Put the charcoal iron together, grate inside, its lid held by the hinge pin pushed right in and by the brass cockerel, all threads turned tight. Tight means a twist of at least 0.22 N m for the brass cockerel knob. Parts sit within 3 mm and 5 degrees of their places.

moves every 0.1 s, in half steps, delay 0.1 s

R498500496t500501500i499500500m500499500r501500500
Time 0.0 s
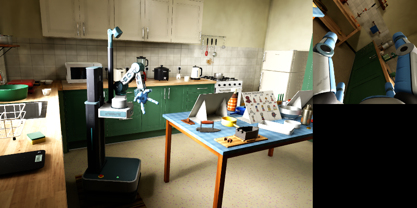C514 R477597669533507406407483467160t500407658i593500658m500593658r407500658e449538750

R508502503502496504500t500512500i488500500m500488500r512500500
R524504510504488509500e478482527
R539504520507480516500t500511499i489500499m500489499r511500499e458466533
R552504526509476523500t500510499i490500499m500490499r510500499e440452535
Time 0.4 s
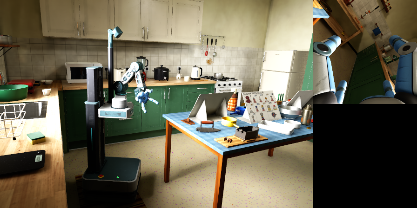C514 R482598672539511409412477459143t500419658i581500658m500582658r418500658e445534752

R558504527510472530500t500511500i489500500m500489500r511500500
R557502529510470532500t500512500i488500500m500488500r512500500
R555504530512470534500t500513500i488500500m500488500r512500500
R553502529509468534500t500512500i488500500m500488500r512500500
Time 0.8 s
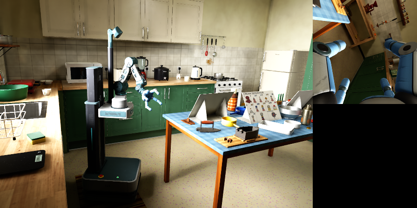C514 R495599679552527419428462441116t500434657i568500658m500568658r432500658e430525757

R549504526507466533500t500512500i488500500m500488500r512500500
R549504524507466533500t500512500i488500500m500488500r512500500
R547506523506468535500t500512500i488500500m500488500r512500500e494492513
R544508523505468534500t500512500i488500500m500488500r512500500e512492515
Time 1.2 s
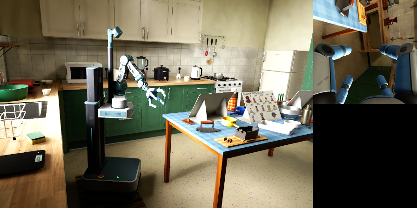C514 R507600686560545434456450426087t500449657i554500658m500554658r446500658e423522758

R544508521504466531500t500512500i488500500m500488500r512500500e521494511
R540508518505466529500t500512500i488500500m500488500r512500500e527494505
R541510517503466528500t500512500i488500500m500488500r512500500e532498499
R543512518503466528500t500511500i487500500m500487500r513500500
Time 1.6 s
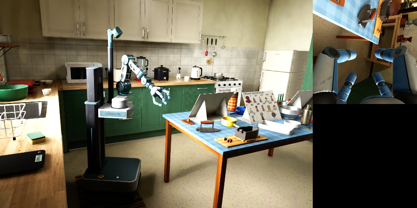C514 R517602691563560451487445417057t500464658i540500658m500540658r460500658e428521759

R540512518505466527500t500505500i488500500m500488500r512500500
R540512518503466525500t500504500i494500500m500494500r506500500
R540512518502466523500i498500499m500498499r502500499
R542514519502466523500t500506498i494500497m500494497r506500497
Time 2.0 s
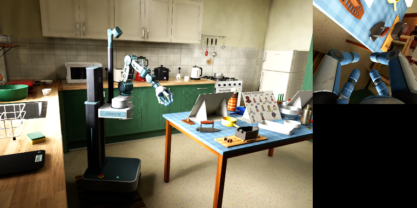C514 R526604697560573467519447417041t500471658i531500658m500531658r469500658e435523755

R540514518503464521500t500501500i498500500m500498500r502500500
R542516519503464521500t500503499i494500499m500494499r506500499
R543516518503464518500t500504498i492500497m500492497r508500497
R544518521504464517500t500498501i501500501m500501501r499500501
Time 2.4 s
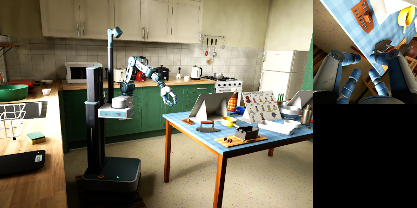C514 R536608702554583484549454426031t500475656i525500656m500525656r475500656e446525749

R544518521504466517500
R545520522504466517500
R547522523505464515500
R550522522506462513500
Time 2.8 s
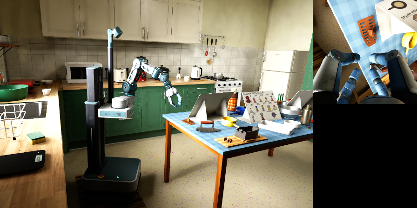C514 R546612708545589500572464441037t500472658i528500657m500528657r472500657e458530742

R555524525507464511500
R562528530505464510500
R557526529505470508500e571546481
R544522523504482505500e556536490
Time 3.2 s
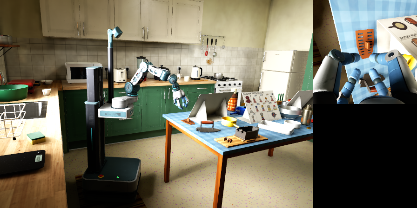C514 R559617714535593514588473460037t500471658i528500658m500528658r472500658e473537734

R525512516502492501500e537522502
R510506504e516508508
R500500500
R498500496501500498500
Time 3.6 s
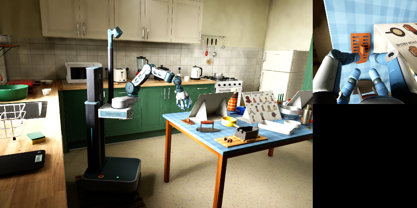C514 R562619717534593515589473463037t500471658i528500658m500528658r472500658e477539733

hold
R497502498
R502516501
R510538504
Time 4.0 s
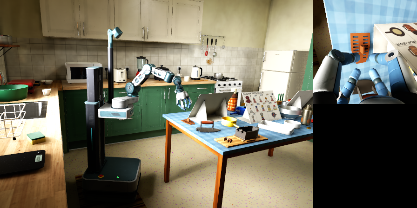C514 R562620717534593516589473463037t500471658i528500658m500528658r472500658e477540733

R517562506
R521578508
R522582509
R521578508e538548507
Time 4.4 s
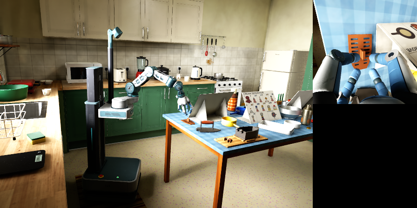C514 R567635719534593516589474464037t500471658i528500658m500528658r472500658e484546732

R518566509e534548510
R513550506
R508530503
hold
